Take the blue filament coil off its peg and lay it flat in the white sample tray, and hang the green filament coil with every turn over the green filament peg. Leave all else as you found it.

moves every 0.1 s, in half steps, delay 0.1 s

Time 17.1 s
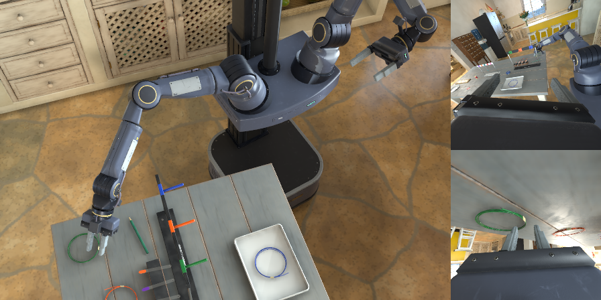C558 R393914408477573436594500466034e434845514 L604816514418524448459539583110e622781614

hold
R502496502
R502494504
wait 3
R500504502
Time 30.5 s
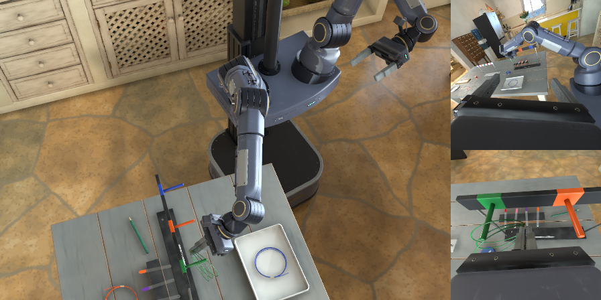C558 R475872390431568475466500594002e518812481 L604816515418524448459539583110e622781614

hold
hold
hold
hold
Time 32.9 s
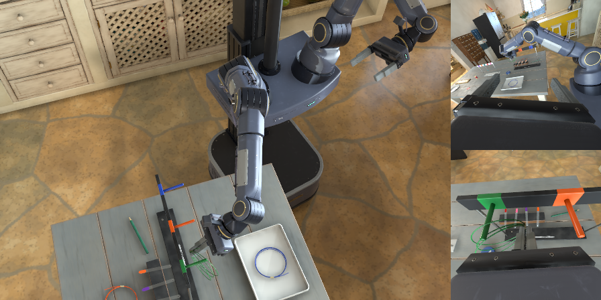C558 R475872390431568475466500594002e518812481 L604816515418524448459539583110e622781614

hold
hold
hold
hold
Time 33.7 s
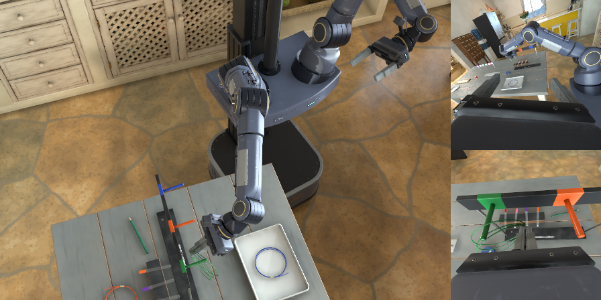C558 R475872390431568475466500594002e518812481 L604816515418524448459539583110e622781614

hold
hold
hold
hold
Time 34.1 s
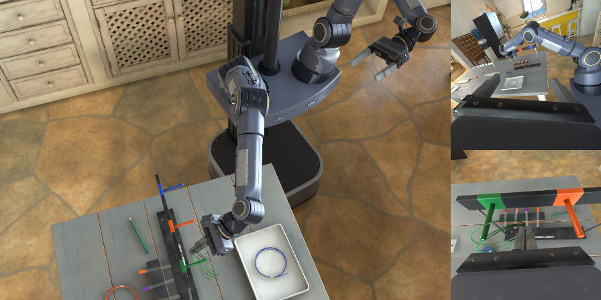C558 R475872390431568475466500594002e518812481 L604816515418524448459539583110e622781614

hold
hold
hold
hold
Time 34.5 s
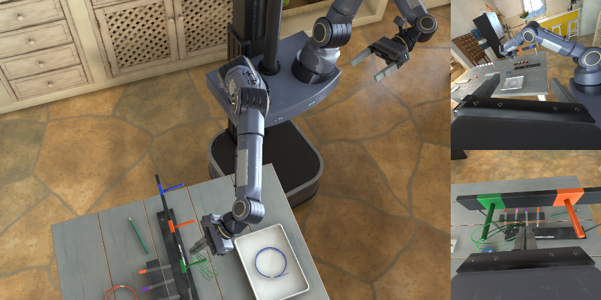C558 R475872390431568475466500594002e518812481 L604816515418524448459539583110e622781614

hold
hold
hold
hold
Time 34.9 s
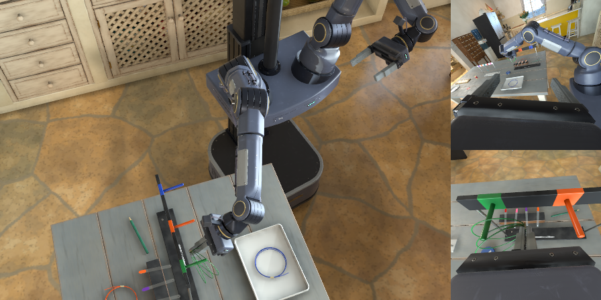C558 R475872390431568475466500594002e518812481 L604816515418524448459539583110e622781614

hold
hold
hold
hold
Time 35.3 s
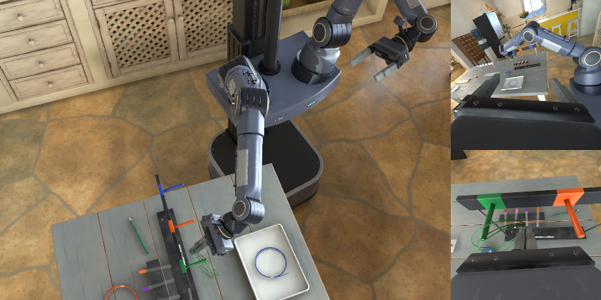C558 R475872390431568475466500594002e518812481 L604816515418524448459539583110e622781614

hold
hold
hold
hold
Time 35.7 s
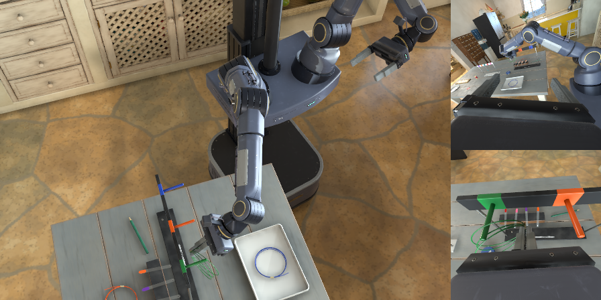C558 R475872390431568475466500594002e518812481 L604816515418524448459539583110e622781614

hold
R496490500
R496484500
R494480500
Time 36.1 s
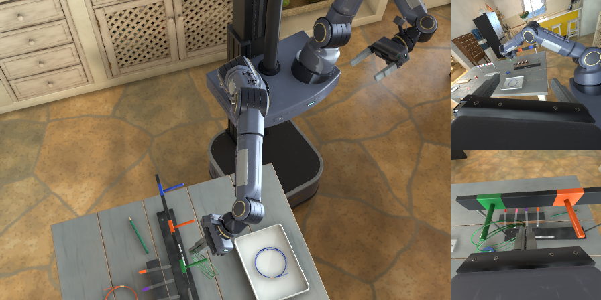C558 R475872390431568475466500594002e518812481 L604816515418524448459539583110e622781614

R492480500
R490480498
R490484498
R492490500
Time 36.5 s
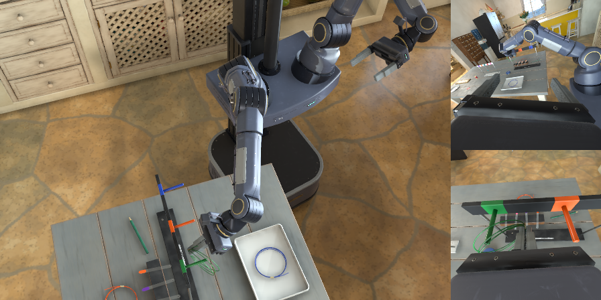C558 R474869390431568475466500594002e517811481 L604816515418524448459539583110e622781614

hold
hold
R498494500
hold
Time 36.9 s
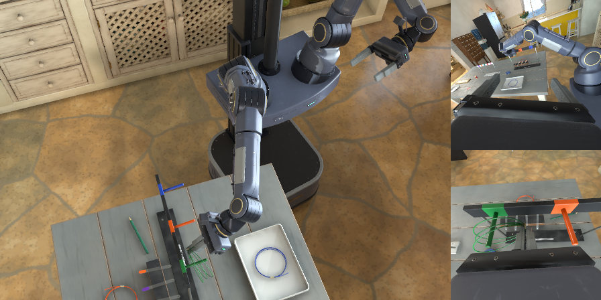C558 R473868390431568475466500594002e517811481 L604816515418524448459539583110e622781614

hold
hold
hold
hold
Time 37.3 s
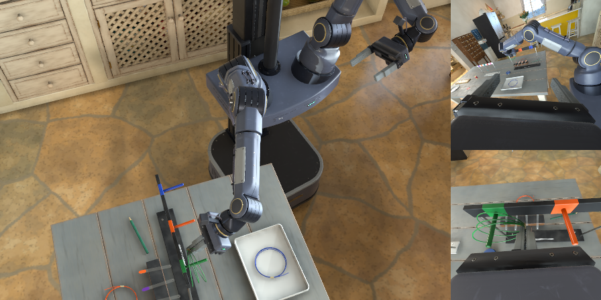C558 R473868390431568475466500594002e517811481 L604816515418524448459539583110e622781614

hold
hold
hold
hold
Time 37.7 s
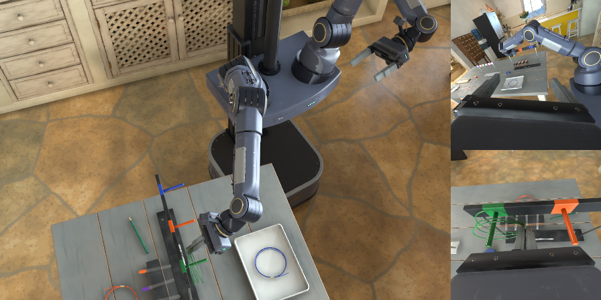C558 R473868390431568475466500594002e517811481 L604816515418524448459539583110e622781614

hold
hold
hold
hold
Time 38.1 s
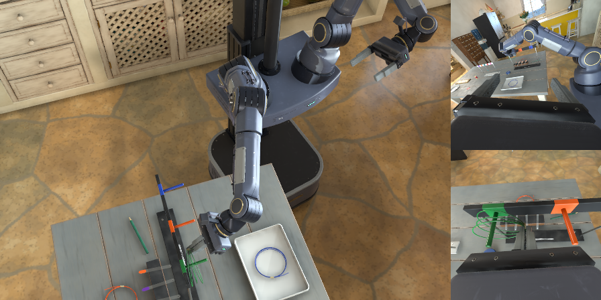C558 R473868390431568475466500594002e517811481 L604816515418524448459539583110e622781614

hold
hold
hold
hold
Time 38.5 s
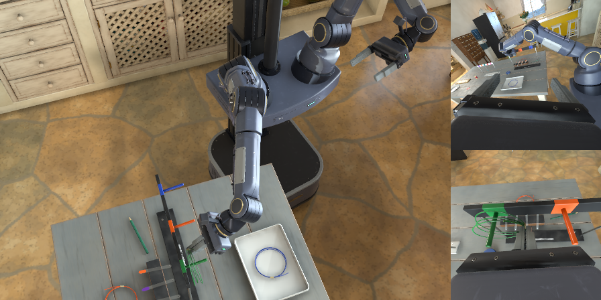C558 R473868390431568475466500594002e517811481 L604816515418524448459539583110e622781614

hold
hold
hold
hold
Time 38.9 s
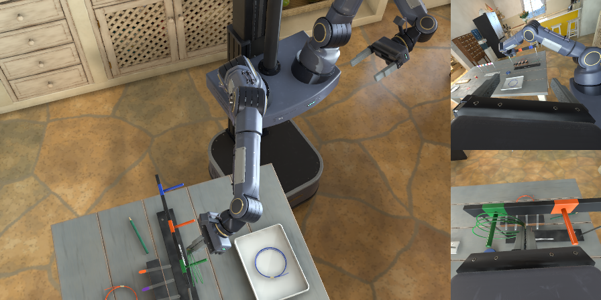C558 R473868390431568475466500594002e517811481 L604816515418524448459539583110e622781614

R496490500498504500500
R498486500498508500500
R498484500500514500500
R496486500500518500500e490534476
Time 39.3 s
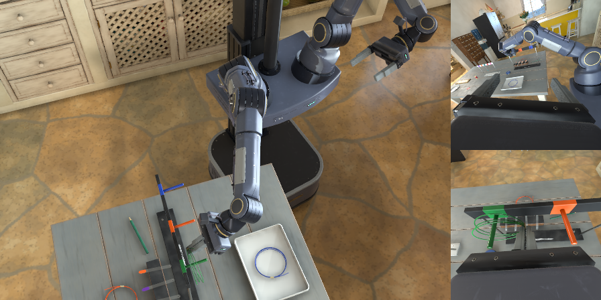C558 R473867390431568477469500595002e517812480 L604816515418524448459539583110e622781614

R496490500498522500500
R496494500498524500500
R498504500500520500500
R496510500500512500500
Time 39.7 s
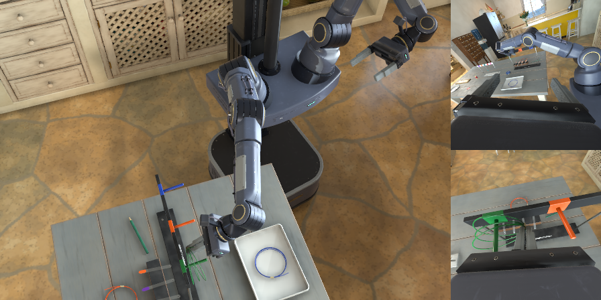C558 R473865390428569488483500599002e515820475 L604816515418524448459539582110e622781614

R496510502498506500500
R496506502e492506496
R498502502
hold
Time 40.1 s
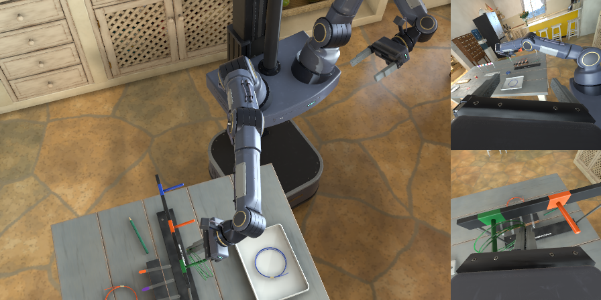C558 R473868390428569492489500599002e514825473 L604816515418524448459539583110e622781614

hold
hold
hold
hold
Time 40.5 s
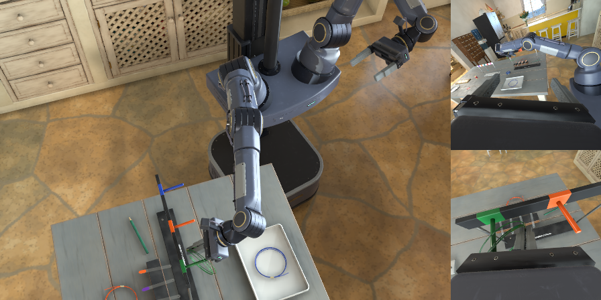C558 R473869390428569492489500599002e514825473 L604816515418524448459539583110e622781614

hold
R496496500
hold
hold
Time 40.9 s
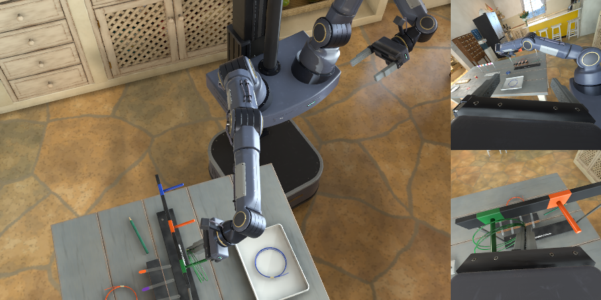C558 R473869390428569492489500599002e514825473 L604816515418524448459539583110e622781614

hold
hold
hold
hold
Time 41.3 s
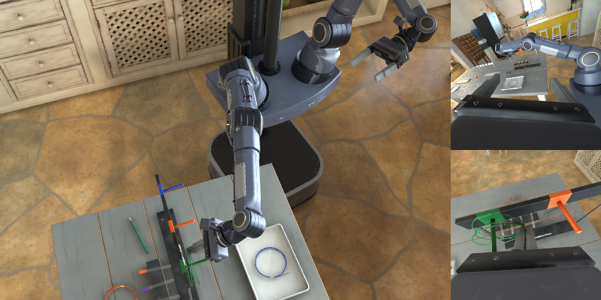C558 R473869390428569492489500599002e514825473 L604816515418524448459539583110e622781614

hold
hold
hold
hold
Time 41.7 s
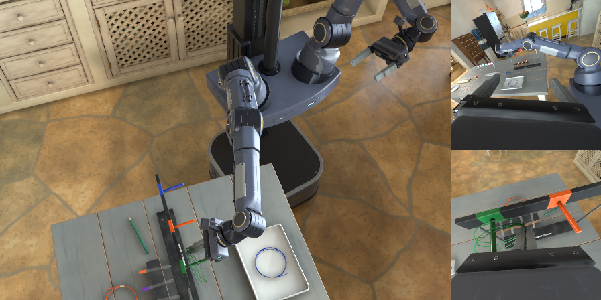C558 R473869390428569492489500599002e514825473 L604816515418524448459539583110e622781614

hold
hold
hold
hold
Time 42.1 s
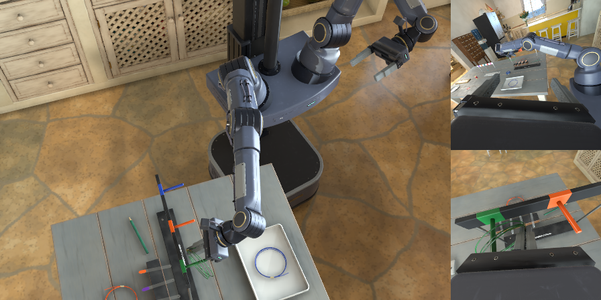C558 R473869390428569492489500599002e514825473 L604816515418524448459539583110e622781614

hold
R498498500
R498502500
R498504502
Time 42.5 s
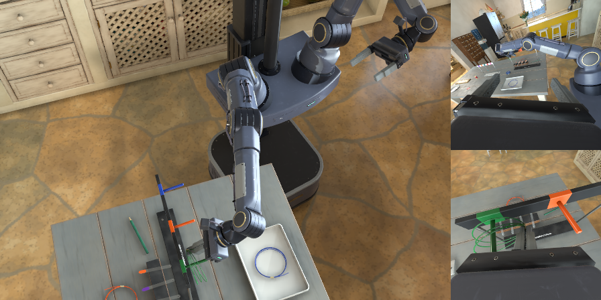C558 R473869390428569492489500599002e514825473 L604816515418524448459539583110e622781614

R496502502
hold
hold
hold
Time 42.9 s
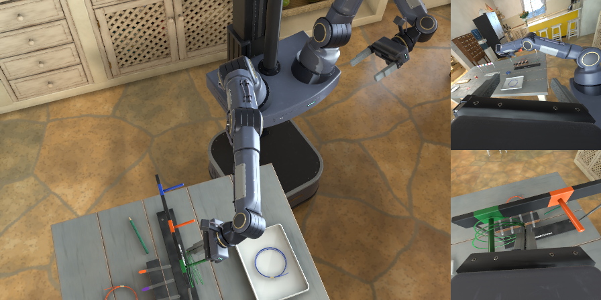C558 R473870390428569492489500599002e514825473 L604816515418524448459539583110e622781614

R498496500
hold
hold
hold
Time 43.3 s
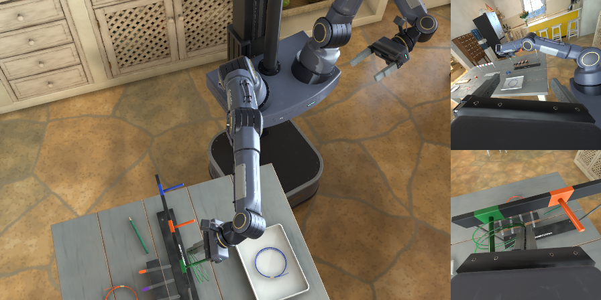C558 R473870390428569492489500599002e514825472 L604816515418524448459539583110e622781614

R498496502
hold
R498494502500500500525
hold
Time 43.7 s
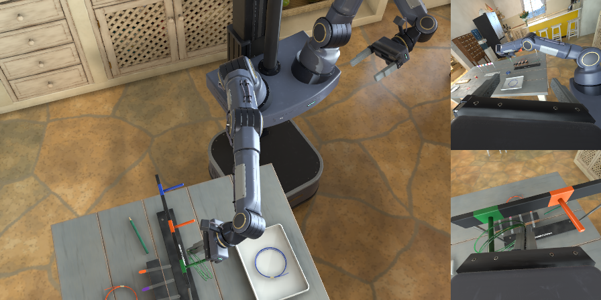C558 R473870390428569492489500599002e514825473 L604816515418524448459539583110e622781614

hold
hold
R500498502
hold
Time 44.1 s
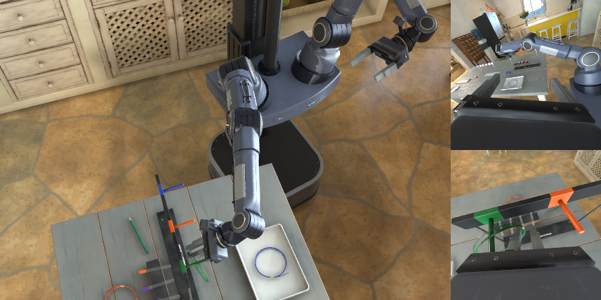C558 R472870390428569493490500599025e514826472 L604816514418524448459539583110e622781614

R504496502
R514492506
R526488510498500500540
R542482514498498500540
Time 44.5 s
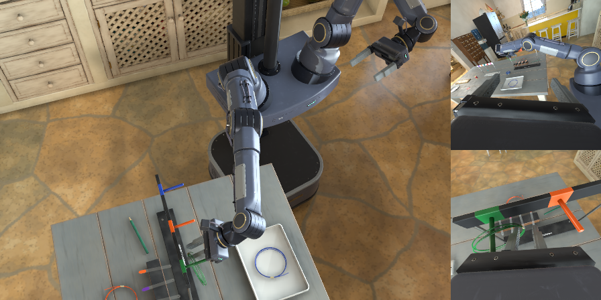C558 R474870390428569493489500599027e515825473 L604816514418524448459539583110e622781614

R554478517500496500540
R566474515500492500540
R576474511500486500540
R580474511500484500540
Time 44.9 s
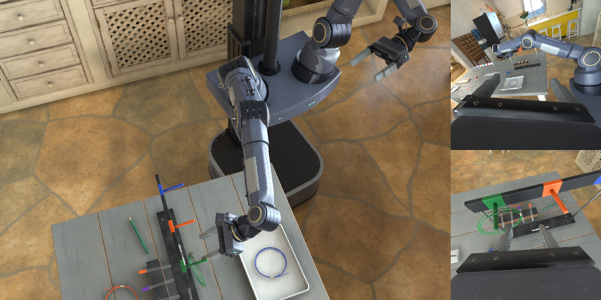C558 R485866392428568490486500599063e520819476 L604816514418524448459539583110e622781614

R578478509500484500532
R566480507500486500500
R546486506500490500500
R522492504
